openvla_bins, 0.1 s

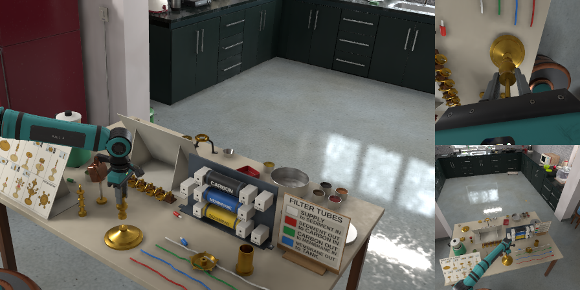R -343 189 1746, -6 88 46, -29 43 -86, 31. Base. Camera 1173, 5 -89 -46

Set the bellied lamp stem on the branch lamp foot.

128 132 131 128 126 127 49 128 128 128
